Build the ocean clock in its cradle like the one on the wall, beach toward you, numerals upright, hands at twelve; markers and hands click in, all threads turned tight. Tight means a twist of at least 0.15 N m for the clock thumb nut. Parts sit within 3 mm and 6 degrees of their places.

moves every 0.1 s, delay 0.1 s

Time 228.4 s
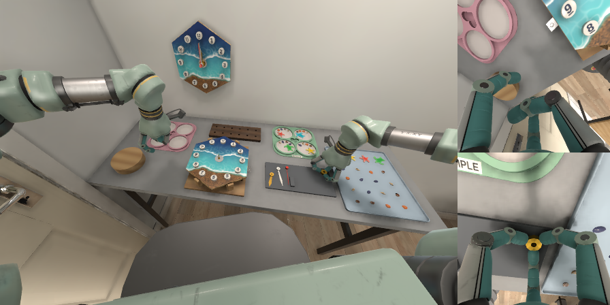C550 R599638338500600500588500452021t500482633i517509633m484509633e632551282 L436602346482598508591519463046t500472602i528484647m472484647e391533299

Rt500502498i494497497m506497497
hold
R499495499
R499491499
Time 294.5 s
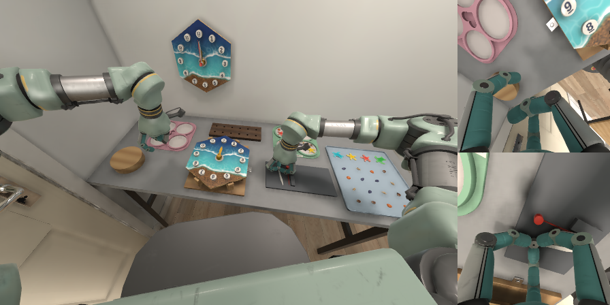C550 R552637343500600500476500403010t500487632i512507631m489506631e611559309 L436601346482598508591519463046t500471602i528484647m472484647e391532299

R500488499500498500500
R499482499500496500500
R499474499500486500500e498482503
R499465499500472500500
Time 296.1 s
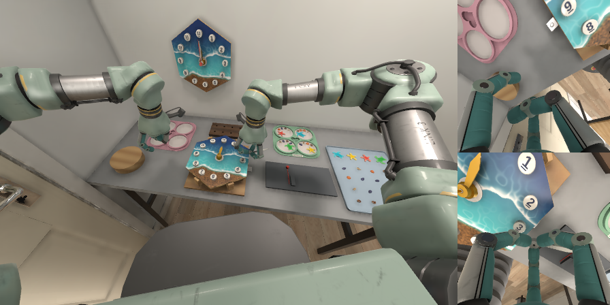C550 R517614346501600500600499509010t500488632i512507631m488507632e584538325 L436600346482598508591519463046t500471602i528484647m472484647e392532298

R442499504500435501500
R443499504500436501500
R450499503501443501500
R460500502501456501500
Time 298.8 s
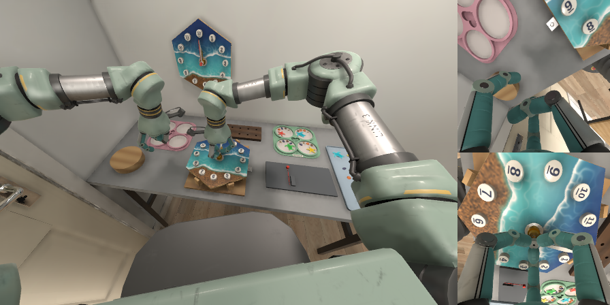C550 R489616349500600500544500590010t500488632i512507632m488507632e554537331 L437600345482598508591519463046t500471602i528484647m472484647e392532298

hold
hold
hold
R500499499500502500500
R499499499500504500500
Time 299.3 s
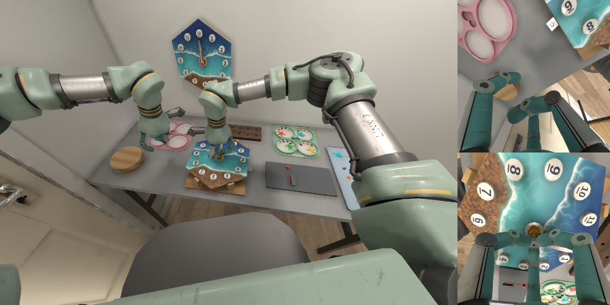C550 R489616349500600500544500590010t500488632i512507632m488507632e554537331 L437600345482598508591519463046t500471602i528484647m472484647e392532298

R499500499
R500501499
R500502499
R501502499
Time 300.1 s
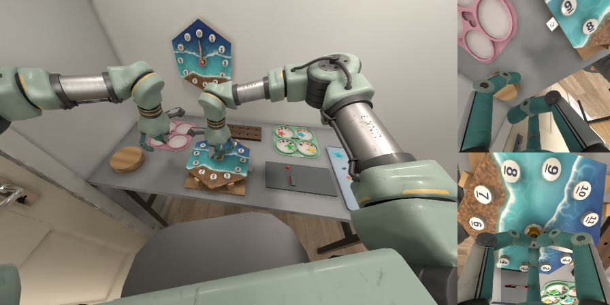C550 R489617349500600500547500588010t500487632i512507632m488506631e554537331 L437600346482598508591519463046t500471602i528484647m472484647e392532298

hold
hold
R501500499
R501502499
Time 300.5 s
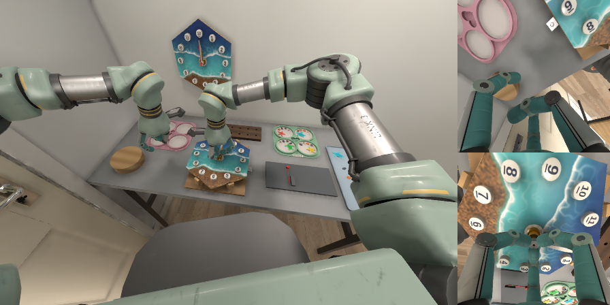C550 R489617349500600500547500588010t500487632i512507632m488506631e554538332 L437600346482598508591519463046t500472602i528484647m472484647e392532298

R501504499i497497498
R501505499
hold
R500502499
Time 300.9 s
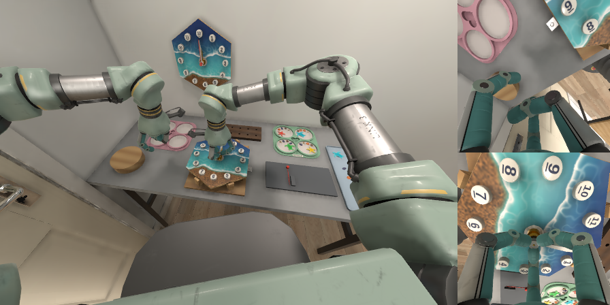C550 R489619349500600500547500588010t500487632i512507632m488506631e554538332 L437600346482598508591519463046t500471602i528484647m472484647e392532298

hold
hold
hold
Rt500502498m503498498
Rt500501500i499499500m501499500
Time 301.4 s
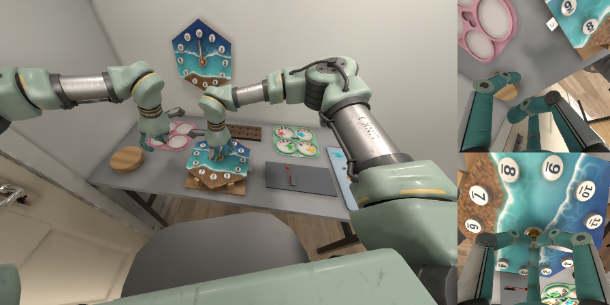C550 R489619349500600500547500588010t500487632i512507632m488506631e554539332 L437600346482598508591519463046t500471602i528484647m472484647e392532298

Rt500499500i501500500m499500500
Rt500498500i502501500m498501500
Rt500497500i503502500m497502500
Rt500496500i503502500
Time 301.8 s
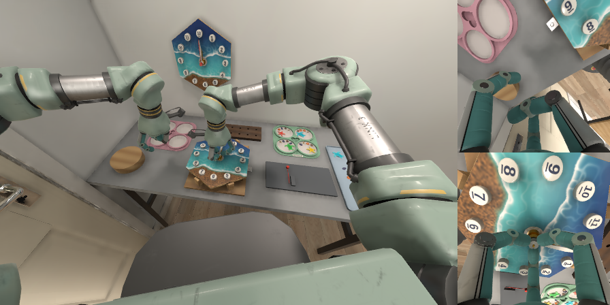C550 R488619349500600500547500588014t500486632i513507632m487507632e554539332 L437600346482598508591519463046t500472602i528484647m472484647e392532298

hold
Rm499501500
R501498498t500499500m499501500
R501496498t500499500
R501493499500498500500
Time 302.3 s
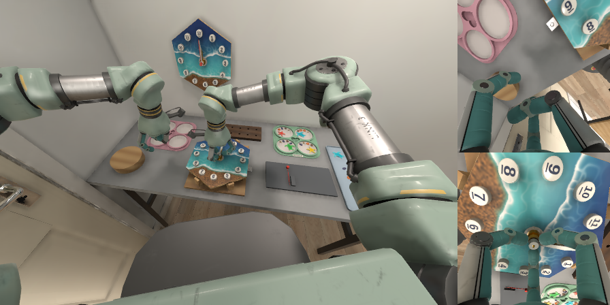C550 R488619349500600500547500588020t500482632i516509632m484509632e554539332 L437600345482598508591519463046t500471602i528484647m472484647e392532298

R502491499500484500500i501501501
R503490500500470500500
R503492500500471500500
hold
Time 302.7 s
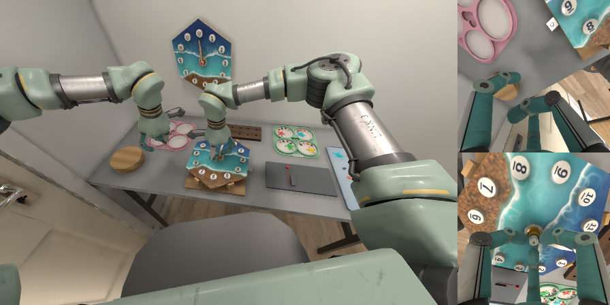C550 R489617349500600500530500595021t500481632i516509633m484509632e554537331 L437600345482598508591519463046t500472602i528484647m472484647e392532298

R501497499
hold
R501498499500499500500
hold
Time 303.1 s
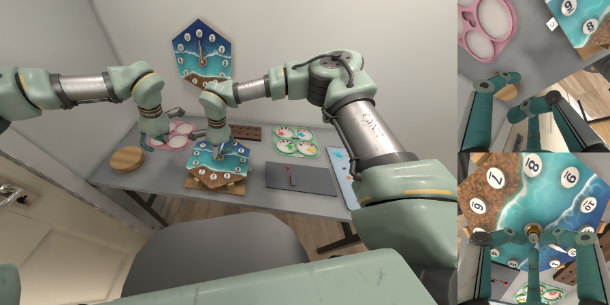C550 R489616349500600500519500598021t500481632i517510633m484509632e554536331 L437600346482598508591519463046t500471602i528484647m472484647e392532298

hold
hold
Rt500505501i495497500m504498501
hold
Rm504498500
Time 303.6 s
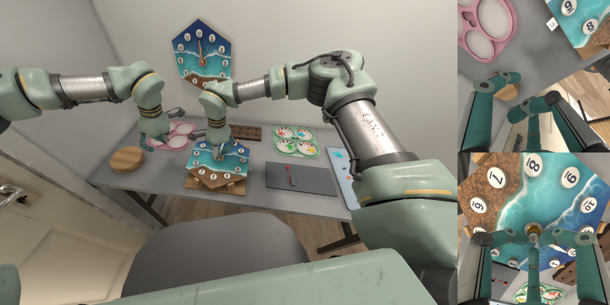C550 R489616349500600500519500598017t500484633i515509633m485509633e554536331 L437600345482598508591519463046t500471602i528484647m472484647e392532298

Rt500500499i499499499m501499499
Rt500504497i494497496m506497496
Rt500503500i498499500m502499500
Rt500504498i495497497m505497497
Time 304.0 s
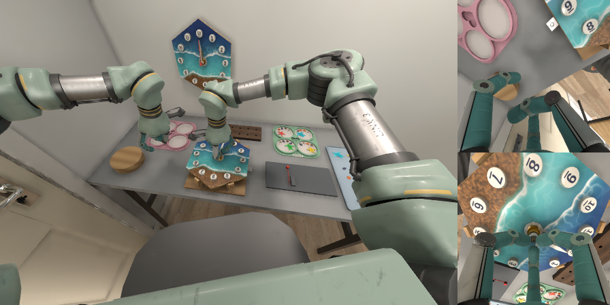C550 R489616349500600500519500598008t500487631i510506631m490506631e554536331 L437600345482598508591519463046t500472602i528484647m472484647e392532298

Rt500507496i490494493m510494493
R500500498t500499501i501500501m499500501
R499501498i503502503
R499502497
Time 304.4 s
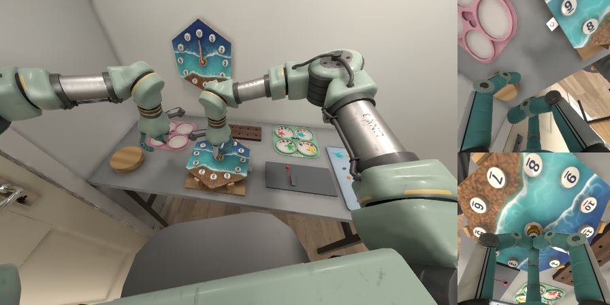C550 R489616349500600500519500598002t500490631i507503630m492504630e554536331 L437600345482598508591519463046t500471602i528484647m472484647e392532298

R499503498t500499501
R500503498500498500500
R501502499500495500500
R501502499500494500500
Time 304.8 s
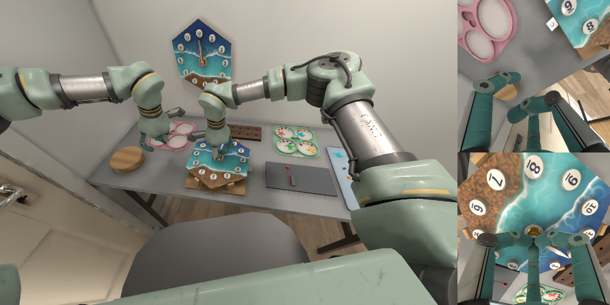C550 R489617349500600500518500598006t500489632i510505632m490505632e553536331 L437600346482598508591519463046t500472602i528484647m472484647e392532298

R501502499500495500500
hold
hold
Rm500501501
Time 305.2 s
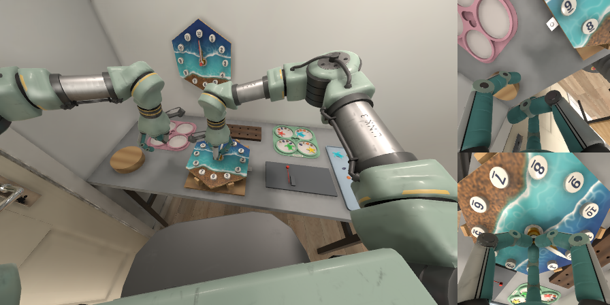C550 R488617349500600500513500599006t500489632i509506632m490505632e553536332 L437600346482598508591519463046t500471602i528484647m472484647e392532299

hold
Rt500499501i501500501
R501503499t500499502
R501505499m500501502
R501507499i502501502
R501509499
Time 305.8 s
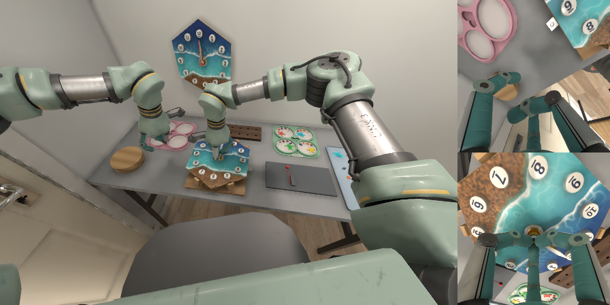C550 R488617349500600500513500599006t500489632i509506632m490505632e553537332 L437600346482598508591519463046t500471602i528484647m472484647e392532299

hold
R501508499
R501505499
R501501499
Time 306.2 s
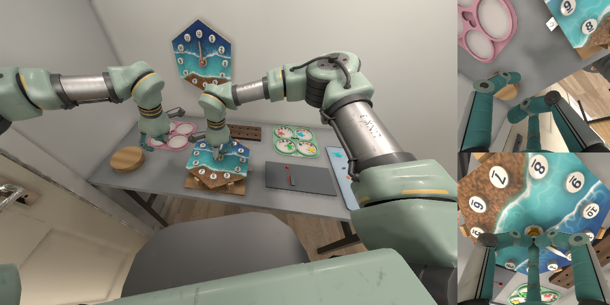C549 R488618350500600501513499599006t500489632i509506632m490506632e553537332 L436600346482598508591519463046t500472602i528484647m472484647e392532299

R501496499t500498503
R502492499
R504488500i502501502
R507486500t500499501i500499500
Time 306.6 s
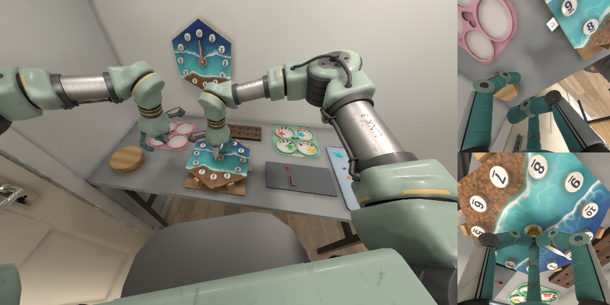C550 R489617349500600500513500599008t500488634i511506634m490506634e553536331 L437600346482598507591519463046t500471602i528484647m472484647e392532298

R506488500t500501499i499499499m500500499
Rt500501498
R502497500i499500499
hold
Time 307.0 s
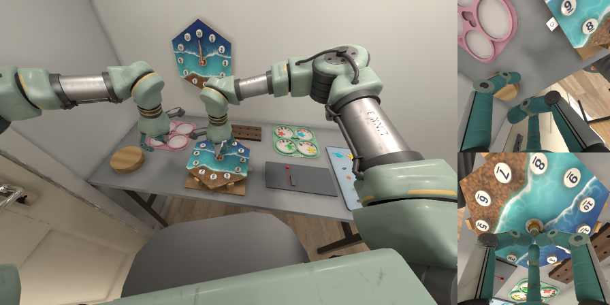C550 R490614349500600500513500599008t500488634i511506633m490506633e555534331 L437600345482598508591519463046t500472602i528484647m472484647e392532298

hold
R501499499
R505498498500501500500t500493500i506504500m493503500
R512497498500503500500
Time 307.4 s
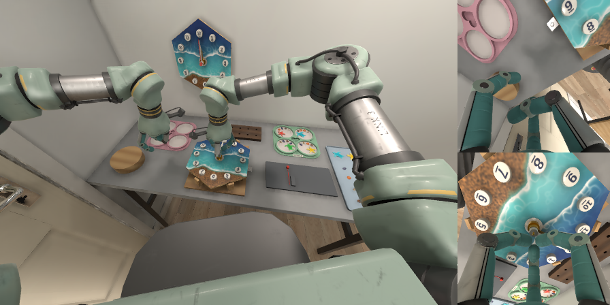C550 R490614349500600500513500599007t500488633i510506633m490506633e555534331 L437600345482598508591519463046t500472602i528484647m472484647e392532298

R525497497500507500500t500494500
R541497497500514500500
R558498495500520500500
R574498494500527500500
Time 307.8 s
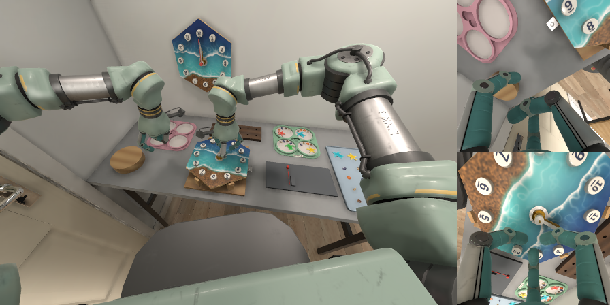C550 R496613349500600500519500598021t500481633i516509633m484509633e561533330 L437600345482598508591519463046t500471602i528484647m472484647e392532298

R584499493500530500500
R589499492500533500500
R590499492500533500500
R590499492500534500500
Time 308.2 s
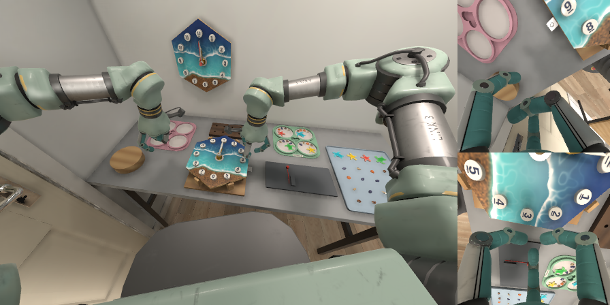C550 R524613347500600500552500585022t500481633i516510633m483509633e584533324 L436600345482598508591519463046t500472602i528484647m472484647e391532298

R588502492500533500500
R586510492500533500500
R573522493500532500500
R552538495500529499500
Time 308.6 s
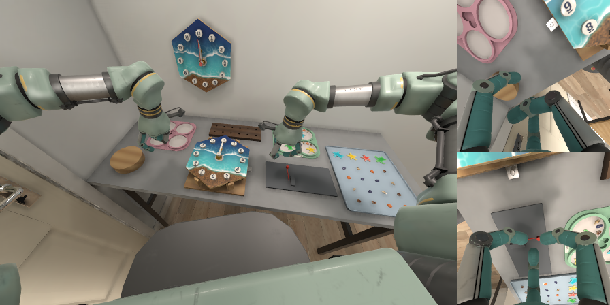C550 R552615345499600500579500561022t500481633i516510633m483509633e607535311 L436600346482598508591519463046t500471602i528484647m472484647e391532299

R530544496499524499500
R513540498500517499500
R504528499500511500500
hold
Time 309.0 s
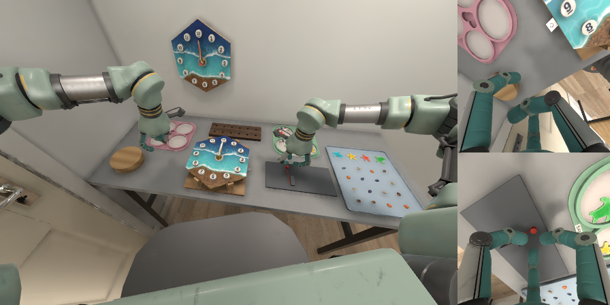C550 R562628344500600500592500539022t500481633i516510633m483509633e615543305 L436600346482598508591519463046t500472602i528484647m472484647e391532299

hold
hold
R499499499
hold
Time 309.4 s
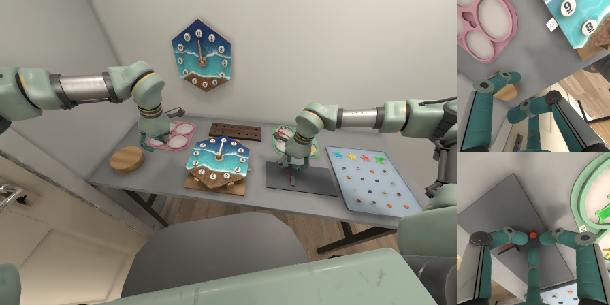C550 R562630344499600500593501536022t500481633i516510633m483509633e616546305 L436600346482598508591519463046t500471602i528484647m472484647e391532299

hold
hold
R498498499
R498498499
hold
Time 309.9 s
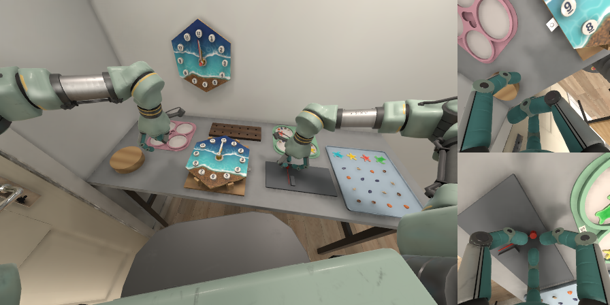C550 R562630344499600500593501536022t500481633i516510633m483509633e615546305 L436600346482598508591519463046t500471602i528484647m472484647e391532299

hold
hold
R499503499
R499508499
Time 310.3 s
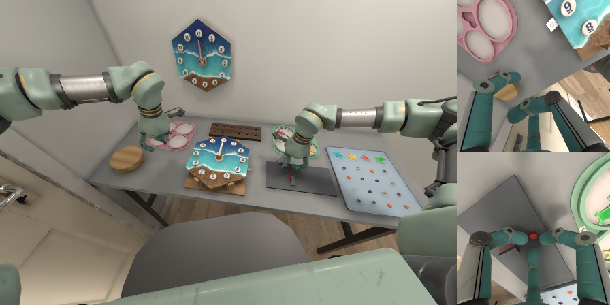C550 R562630344499600500593501536022t500481633i516510633m483509633e615546306 L436600346482598508591519463046t500472602i528484647m472484647e391532299

R499512499
R499513499
R500511499
R500509498
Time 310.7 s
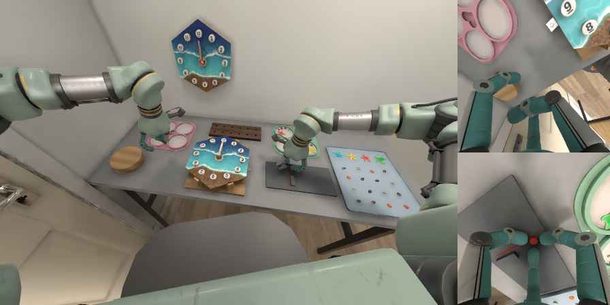C550 R562634345500600500593500536022t500481633i516510633m483509633e615547306 L436600346482598508591519463046t500471602i528484647m472484647e391532299

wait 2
R499500499
hold
Ri501500500
hold
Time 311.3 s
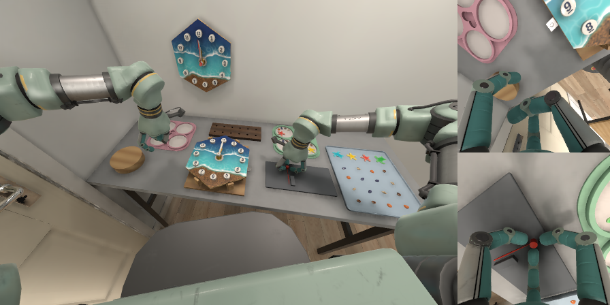C550 R562636345500600500593500536022t500481633i516510633m483509633e614549307 L436600346482598508591519463046t500471602i528484647m472484647e391532299

Rt500505500i496497500m504498500
hold
Rm504498500
Rt500504500i496497500m504498500
Rt500504500i496497500m504498500
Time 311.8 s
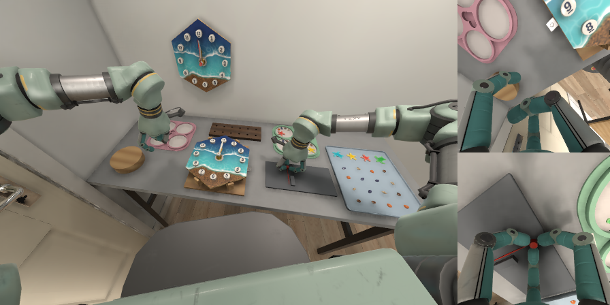C550 R562636345500600500593500536014t500486632i513508632m486508632e614549307 L436600346482598508591519463046t500472602i528484647m472484647e391532299

Rt500504500i496498500m504498500
Rt500499500i499500500m501500500
R500500498t500501499i497499498m503499498
Rt500503497i495497496m506497496
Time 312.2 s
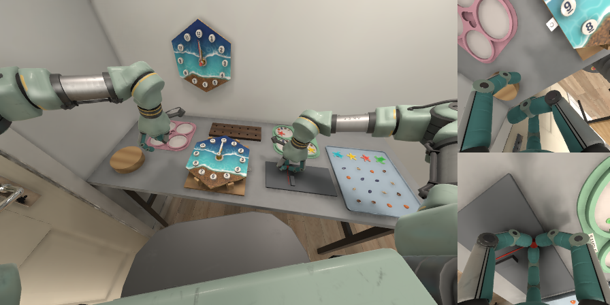C550 R561636345499600500593500536009t500488633i511506633m488507633e614549307 L436600346482598508591519463046t500471602i528484647m472484647e391532299

Rm505497496
R500498499t500504498m505497497
R500494499
R500488499500501499500
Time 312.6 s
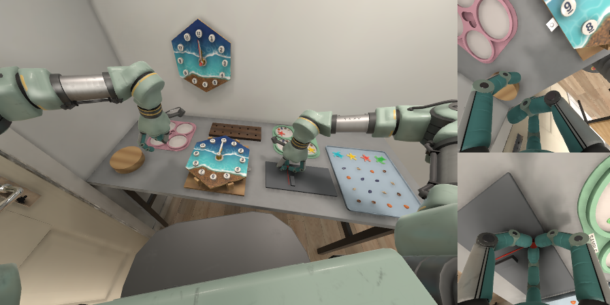C550 R562636344500600500593500536007t500489632i510505632m489506632e614549307 L436600346482598508591519463046t500471602i528484647m472484647e391532299

R499482499500504500500
R499474499500512500500e500486499
R499466499500525500500
R495458499500539500500
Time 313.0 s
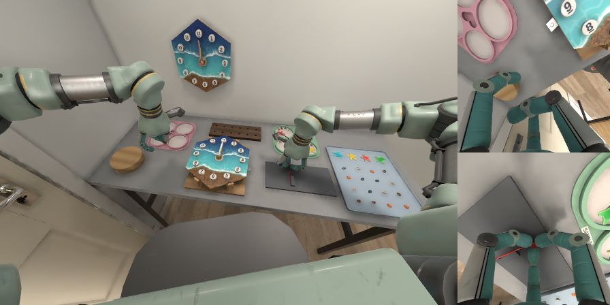C550 R562631344500600500596500530007t500489632i510505632m489506632e615547306 L436600346482598508591519463046t500472602i528484647m472484647e391532298

R486453500500550500500
R473456500500558500500
R459466502500562499500
R448479502500563499500
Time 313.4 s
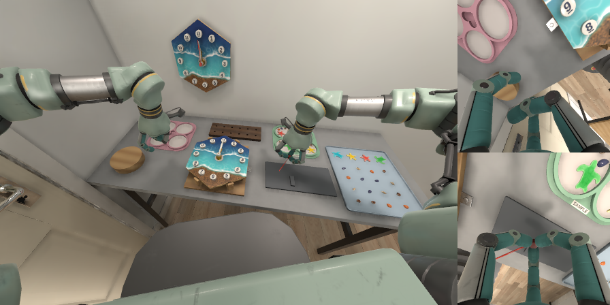C550 R557618345499600500597501477007t500489632i510505632m489506632e615542306 L436600346482598508591519463046t500471602i528484647m472484647e391532299

R441489503500564500500
R439495503500564500500
R438497503500565500500
R438498503500565500500
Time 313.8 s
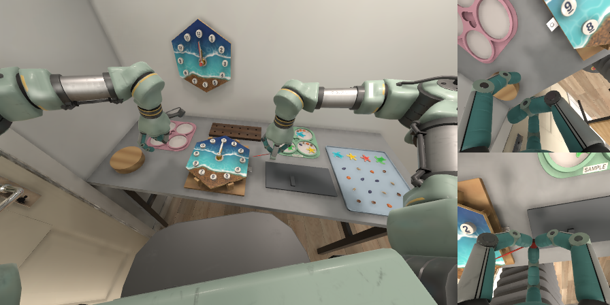C550 R539614346500600500560500420007t500489632i510505632m489506632e604542315 L436600346482598507591519463046t500472602i528484647m472484647e392532299

R438499503500565501500
R438499502500564501500
R438499503501564501500
R438499503500564500500
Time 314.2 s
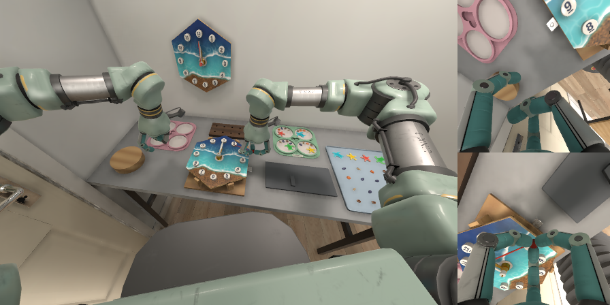C550 R520614348500600500494500400007t500489632i510505632m489506632e588546324 L436600346482598508591519463046t500471602i528484647m472484647e392532298

R439499503500565500500
R440499503500564500500
R441499502500562500500
R448500502501554500500
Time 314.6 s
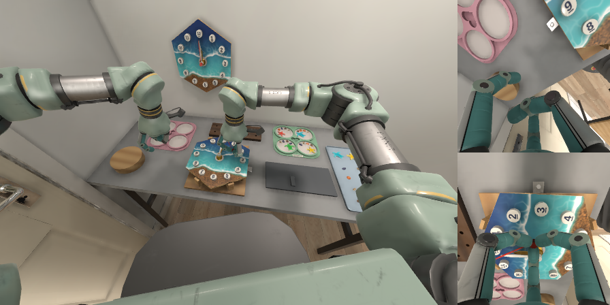C550 R501614349500600500431500427007t500489632i510505632m489506632e571551330 L437600346482598508591519463046t500472602i528484647m472484647e392532298

R459500501501542500500
R473500500501527501500
R486500500500514501500
R495499500500506501500
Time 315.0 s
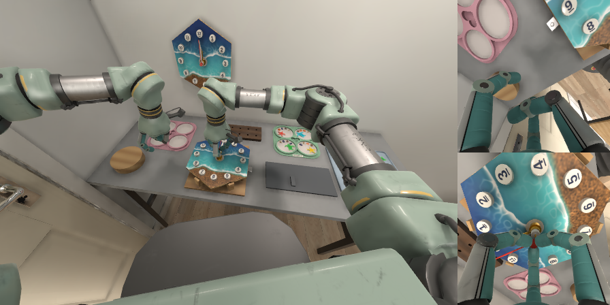C550 R488614350500600500407500464007t500489632i510505632m489506632e557555332 L437600345482598508591519463046t500471602i528484647m472484647e392532298

hold
hold
hold
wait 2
R502499498
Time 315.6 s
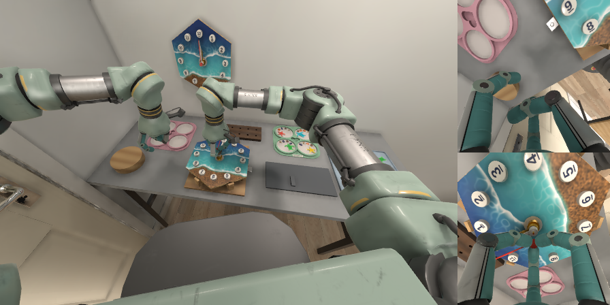C550 R487614350500600500406500467007t500489632i510505632m489506632e555556332 L437600345482598508591519463046t500471602i528484647m472484647e392532298

R503499498
hold
R502499499
hold
hold
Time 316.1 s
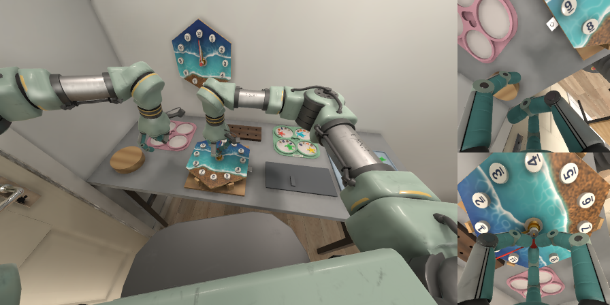C550 R487615350500600500406500467007t500489632i510505632m489506632e556556332 L437600345482598508591519463046t500471602i528484647m472484647e392532298

R503500496500501500500
R506501494
R506502494
hold
R502501498
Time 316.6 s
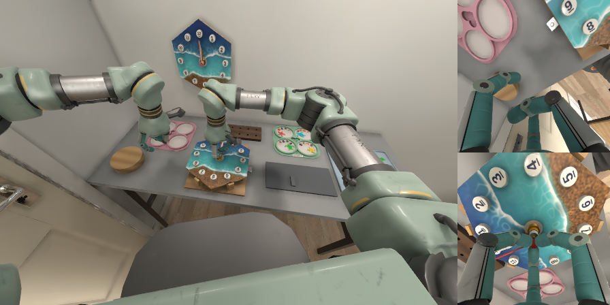C550 R489615349500600500405500468007t500489632i510505632m489506632e557556332 L437600345482598508591519463046t500472602i528484647m472484647e392532298

R501501499
hold
hold
hold
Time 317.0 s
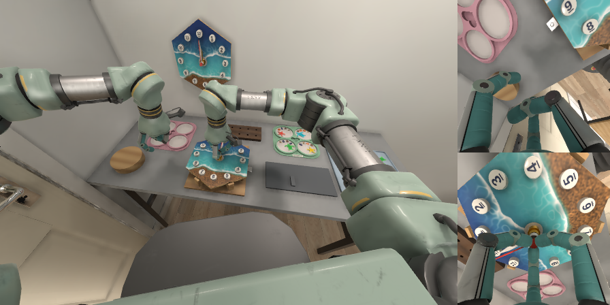C550 R489616349500600500405500468007t500489632i510505632m489506632e558557332 L437600345482598508591519463046t500471602i528484647m472484647e392532298

hold
R501499498500501500500
R501500498
hold
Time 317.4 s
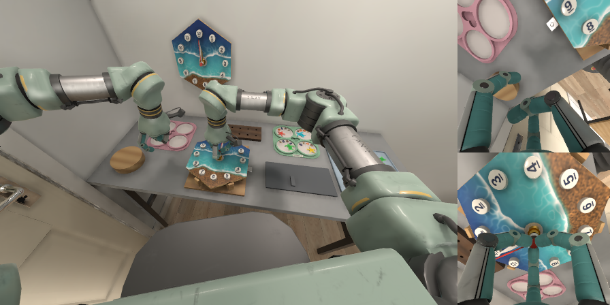C550 R489616349500600500405500468007t500489632i510505632m489506632e558557332 L437600345482598508591519463046t500472602i528484647m472484647e392532298

R501501498
R500502498i496498498m505496497
R500502498
R500502499
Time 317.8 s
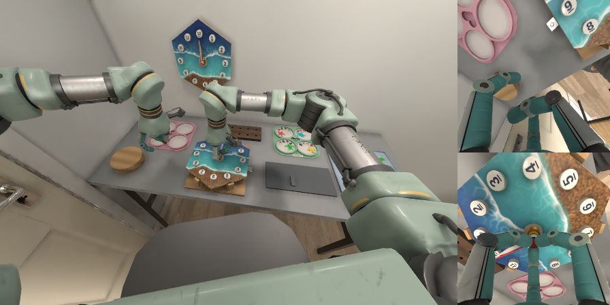C550 R489617349500600500405500469007t500489632i510505632m489506632e558557332 L437600345482598508591519463046t500471602i528484647m472484647e392532298

R501500499
hold
R501499499
hold
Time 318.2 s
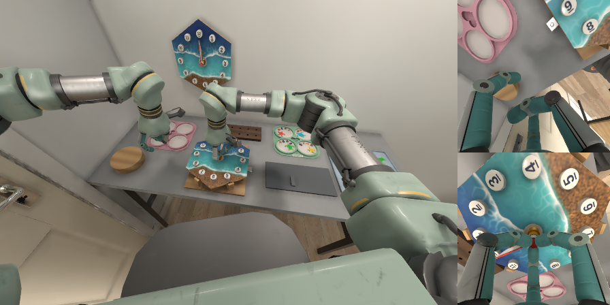C550 R489617349500600500405500469007t500489632i510505632m489506632e558558332 L437600345482598508591519463046t500471602i528484647m472484647e392532298

hold
Rt500502499i498499499m503498498
Rt500499500i499500500m501500500
Rt500498500i501501500m499501500
Rt500497500i503501500m497501500
